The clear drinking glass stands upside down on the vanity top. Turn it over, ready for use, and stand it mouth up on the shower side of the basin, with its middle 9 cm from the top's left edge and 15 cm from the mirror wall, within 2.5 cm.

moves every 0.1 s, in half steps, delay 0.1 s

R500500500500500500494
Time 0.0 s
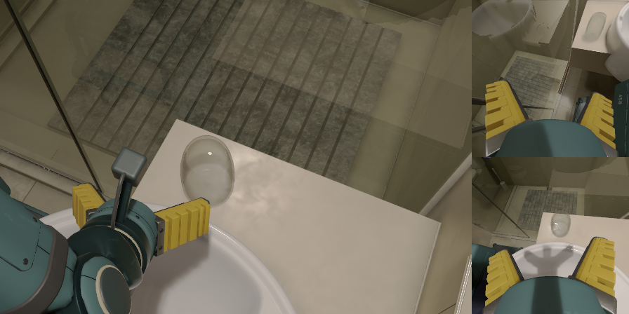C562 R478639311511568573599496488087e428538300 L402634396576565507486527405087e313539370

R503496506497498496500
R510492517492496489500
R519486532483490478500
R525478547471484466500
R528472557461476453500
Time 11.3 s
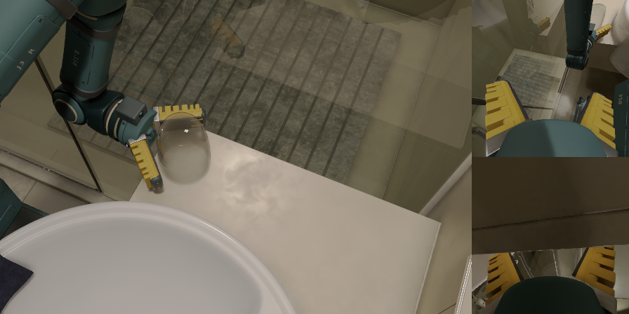C562 R483684352588498453547500588085e461603373 L402648396576565507486527405087e313553370

R500500500500500500460
R500498500500500502490
R500486500500500502490e486480500
R500470500500500500490e470464502
R500450500e454444500
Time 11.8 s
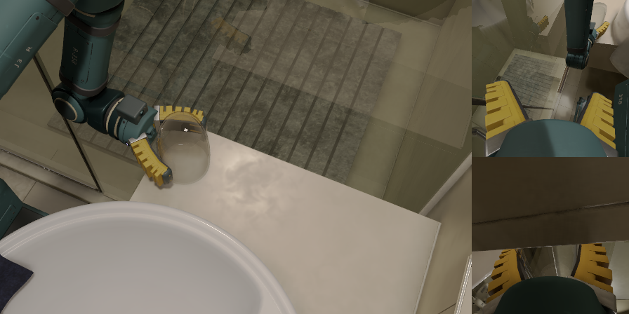C562 R484682352588499453547500588072e460601373 L402648396576565507486527405087e313553370

R500440498e458434486
R500442500
R500454500
R500474500
hold
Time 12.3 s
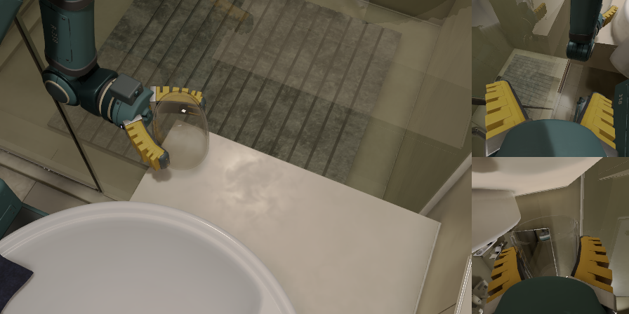C562 R484669352588499453547500588072e452587369 L402648396576565507486527405087e314553370

hold
hold
R500494500509500495500
R500486500523500489500
R506478497543500478500
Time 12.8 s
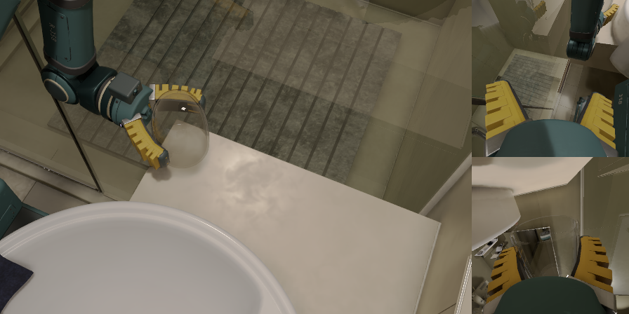C562 R484668351588498453547495588072e451586368 L402648396576565507486527405087e313553370

R513476494560500469500
R523478489573498462500
R530484484579498459500
R541490478583498458500
R551496473583498458500e529492460
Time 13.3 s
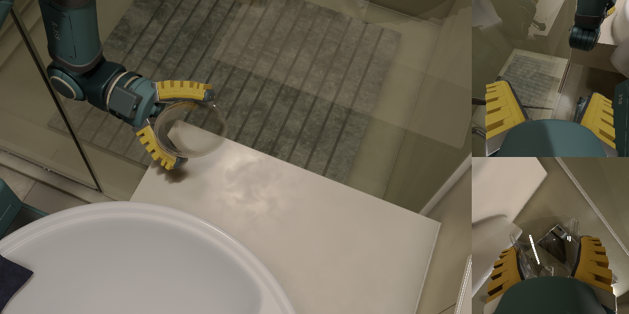C562 R489663349588500453535434566072e452580361 L402648396576565507486527405087e313553370

R560500467585498458500e536496457
R566500465585498458500e534496455
R568500464585498458500e530498455
R568498464585498458500e530500455
R570498464585498458500e530500455
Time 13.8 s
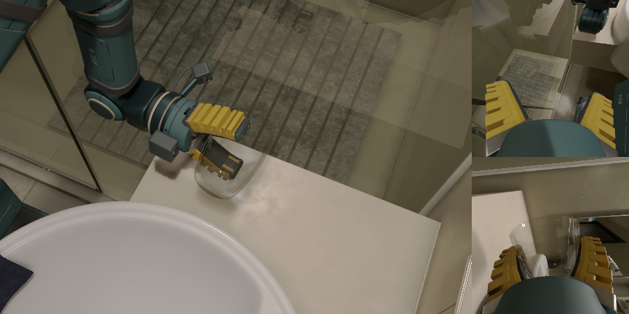C562 R505663340589502455501400499072e460579351 L402648396576565507486527405087e313553370

R568498466583498458500
R566500467585498458500
R566500465585498458500
R568502464587500460500
R566504467583500460500
